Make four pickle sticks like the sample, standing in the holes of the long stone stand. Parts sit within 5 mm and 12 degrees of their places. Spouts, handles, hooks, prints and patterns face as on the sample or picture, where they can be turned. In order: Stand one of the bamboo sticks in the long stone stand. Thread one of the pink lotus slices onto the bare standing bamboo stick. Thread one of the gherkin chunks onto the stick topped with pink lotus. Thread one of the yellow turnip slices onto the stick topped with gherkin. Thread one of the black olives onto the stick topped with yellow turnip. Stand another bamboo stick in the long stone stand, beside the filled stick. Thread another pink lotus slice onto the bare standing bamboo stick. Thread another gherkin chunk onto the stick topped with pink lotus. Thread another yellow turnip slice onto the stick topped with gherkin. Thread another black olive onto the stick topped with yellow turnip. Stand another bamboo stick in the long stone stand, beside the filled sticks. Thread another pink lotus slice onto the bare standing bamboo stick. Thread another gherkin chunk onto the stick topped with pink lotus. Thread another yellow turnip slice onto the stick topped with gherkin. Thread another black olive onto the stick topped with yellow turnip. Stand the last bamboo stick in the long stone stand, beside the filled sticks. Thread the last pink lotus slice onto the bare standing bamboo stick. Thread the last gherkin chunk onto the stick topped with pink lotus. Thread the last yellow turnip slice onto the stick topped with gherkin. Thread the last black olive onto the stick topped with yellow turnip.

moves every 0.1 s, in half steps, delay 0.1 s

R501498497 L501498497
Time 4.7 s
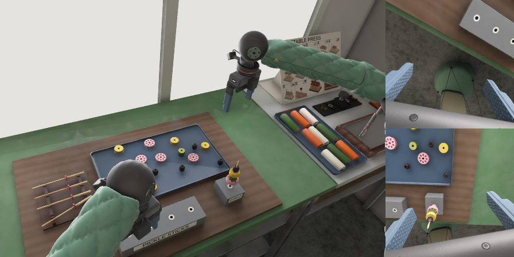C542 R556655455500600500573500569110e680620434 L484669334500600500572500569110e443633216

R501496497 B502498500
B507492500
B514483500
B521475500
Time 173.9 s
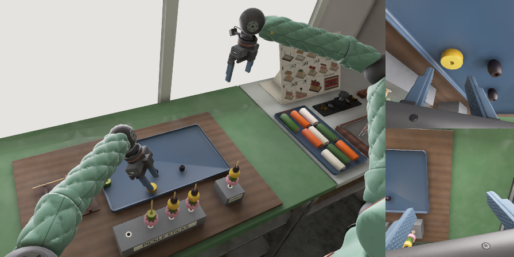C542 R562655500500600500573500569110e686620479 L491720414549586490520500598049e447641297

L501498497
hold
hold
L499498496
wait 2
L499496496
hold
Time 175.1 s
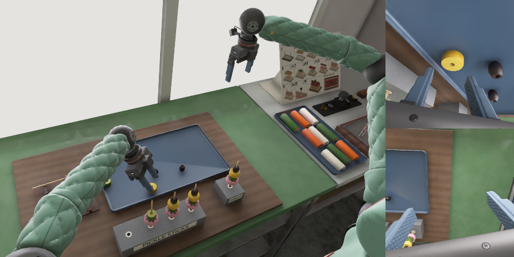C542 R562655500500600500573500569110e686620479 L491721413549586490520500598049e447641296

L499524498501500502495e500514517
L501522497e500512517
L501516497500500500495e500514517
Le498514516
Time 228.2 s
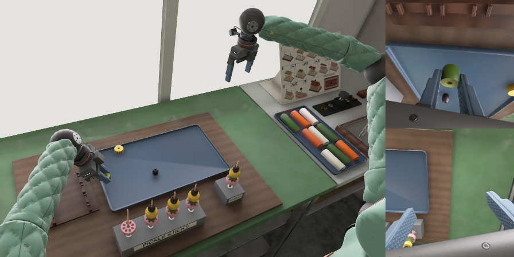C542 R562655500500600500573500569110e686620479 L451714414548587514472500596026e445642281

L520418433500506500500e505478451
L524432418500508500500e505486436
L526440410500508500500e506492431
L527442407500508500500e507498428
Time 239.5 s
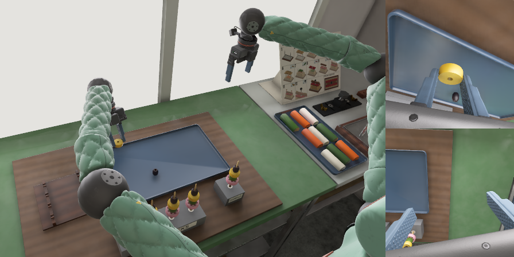C542 R562655500500600500573500569110e686620479 L453711453534587464573500568034e466649349

L512432410500488500500e461464418
L515448398499486498500e460470409
L516458392499484498500e460476399
L517460389499484498500e464480397
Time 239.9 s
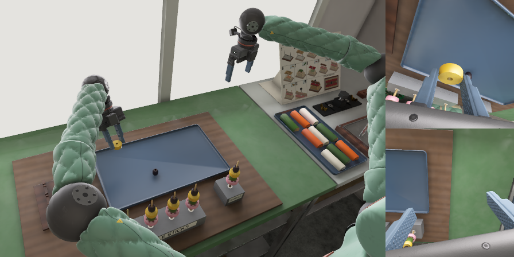C542 R562655500500600500573500569110e686620479 L456700433537587467567500575034e456639325

L518458394499484498500e470482399
L516458392499484498500e475484399
L516460392500486500500e480486400
L516460392500486500500e483492400
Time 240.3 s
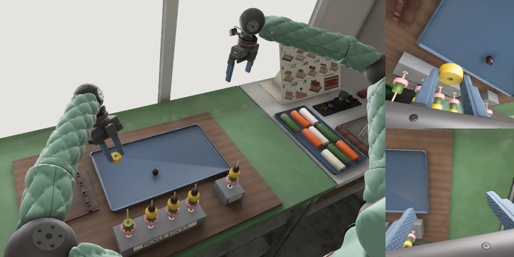C542 R562655500500600500573500569110e686620479 L459693415540587471559500581034e451634307

L515460391499486498500e487496398
L515460391499484498500e492496399
L516462392499484498500e497498399
L516460392500484500500e499502399
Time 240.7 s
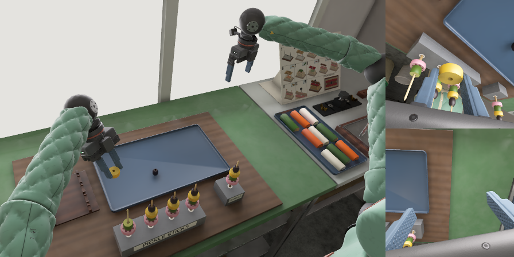C542 R562655500500600500573500569110e686620479 L463684390543587476549500587034e448631277

L516460399500486500500e501506405
L514466411499488498500e504508420
L511472430499490498500
L509480448500492500500
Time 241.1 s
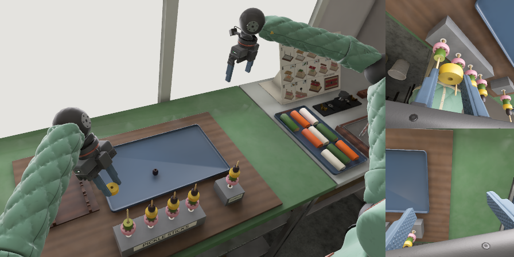C542 R562655500500600500573500569110e686620479 L465678374545587479542500591034e449631260

L505486468500496500500
L504490478
hold
L504496495
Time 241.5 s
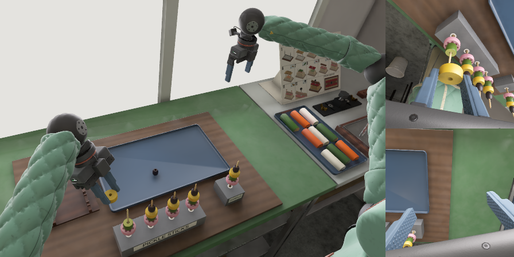C542 R562655500500600500573500569110e685620479 L466676367546587481539500592034e450633251

hold
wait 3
L503496501
L504496502
hold
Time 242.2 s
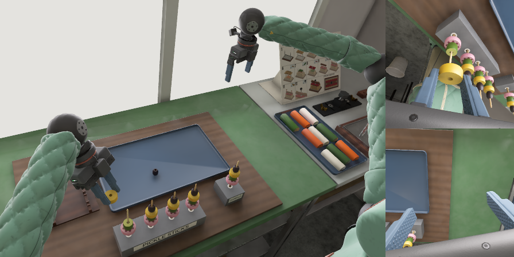C542 R562655500500600500573500569110e685620479 L466676368546587481539500592034e450633251

hold
L502498499500498500500
hold
L508498494
L520498491
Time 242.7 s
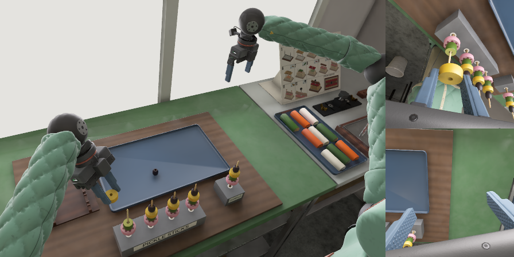C542 R562655500500600500573500569110e685620479 L466676368546587481539500592034e450633251

L536498485
L547500480e501498494
L549502479
L536504483
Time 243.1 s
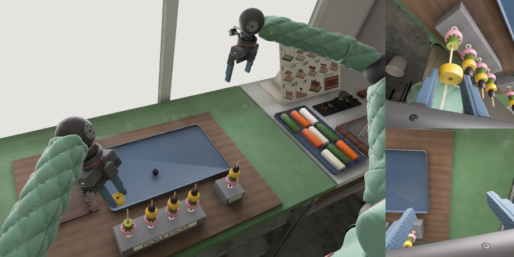C542 R562655500500600500573500569110e686620479 L473677365546587481539500592034e451633248

L524508489
L514514495
L506518498
L503518498
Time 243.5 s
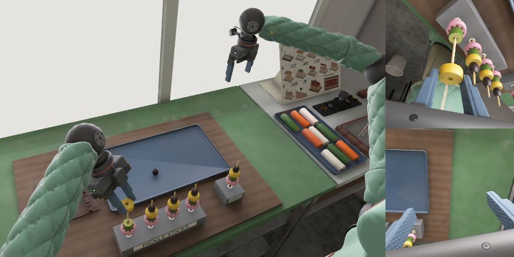C542 R562655500500600500573500569110e685620479 L478679363546587481539500592034e451634246

L503520498
L503526498
L502534499e495508513
L500544500
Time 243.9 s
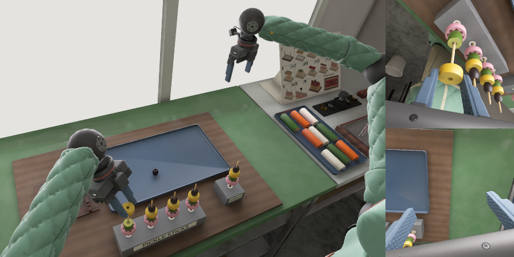C542 R562655500500600500573500569110e685620479 L478684363546586481539500592034e450636246

L500552500
L501554497
L501550497
L501540497
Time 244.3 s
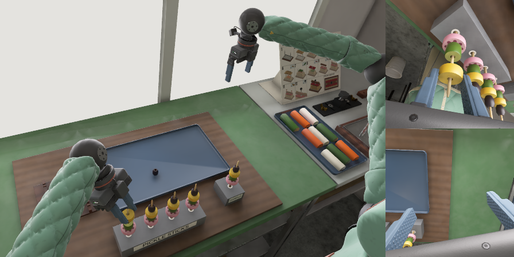C542 R562655500500600500573500569110e685620479 L478694363546586481539500592034e449640247

L503530498
L503516498e497500514
hold
hold
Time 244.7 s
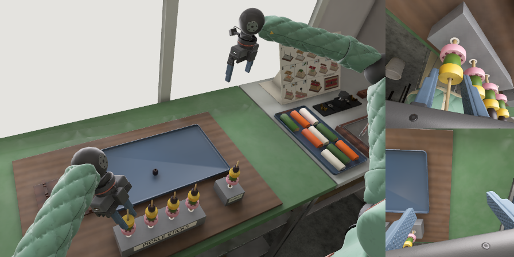C542 R562655500500600500573500569110e685620479 L478698363547586481539500592034e448641247

hold
L502500499500500500517
L502498499
hold
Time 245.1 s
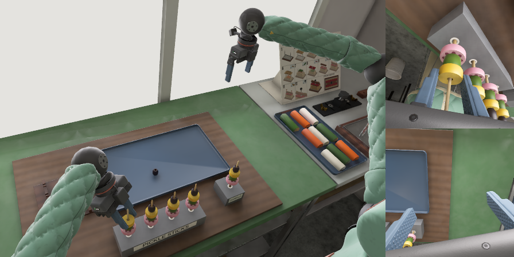C542 R562655500500600500573500569110e685620479 L478698363546586480539500592040e448640247

hold
hold
hold
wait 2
L486490505
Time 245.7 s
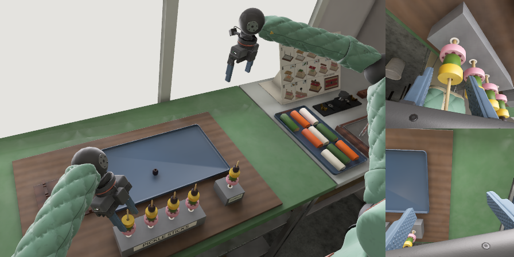C542 R562655500500600500573500569110e685620479 L478699363546586481539500592051e448640247

L470482513
L453476527
L450478544500498500495e494484555
L478494571500494500500
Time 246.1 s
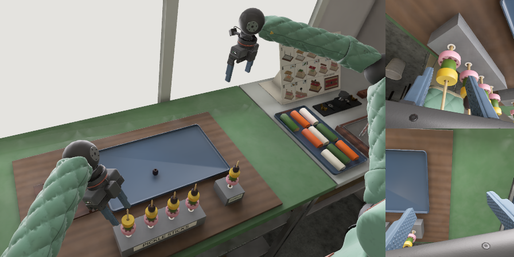C542 R562655500500600500573500569110e685620479 L471695367547586481538500592051e448640250

L515512594501490502495
L541528603501488502500e492492609
L548530603501488502495e496492612
L549530604500488500500e498496615
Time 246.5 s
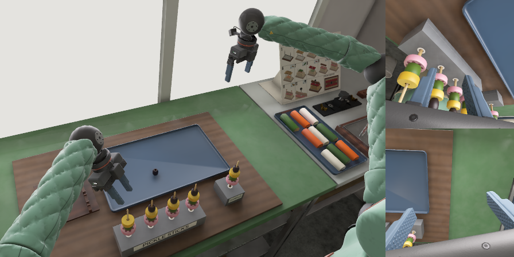C542 R562655500500600500573500569110e685620479 L473699386548586484532500595036e447637265

L545530602500488500500e500504611
L545532602501486502500e503508611
L546534604503486501500e507510611
L544530601502486499500e511512609
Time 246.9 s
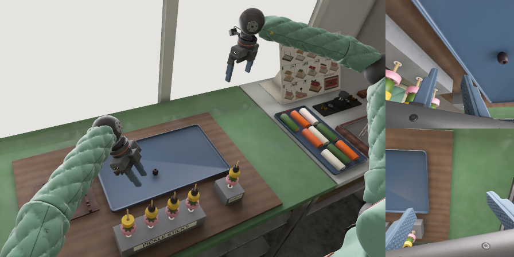C542 R562655500500600500573500569110e686620479 L483706410549587488522500597036e448635291

L545532598502488499497e514518609
L539534587501490502500e513522598
L530538566501490502497e511526580
L518536541e506526556
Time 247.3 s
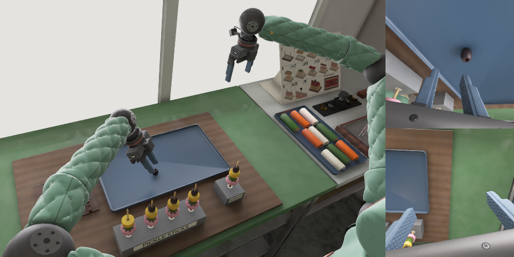C542 R562655501500600500573500569110e686620479 L491714428549587492515501599033e451638309

L507532517e502526535
L502520503e500522522
L502510499e501516519
L501504497
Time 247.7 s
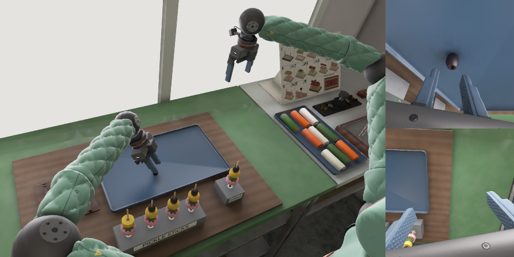C542 R562655500500600500573500569110e686620479 L492719431549587493514500599033e451640312

L501500497
hold
hold
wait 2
L499498496
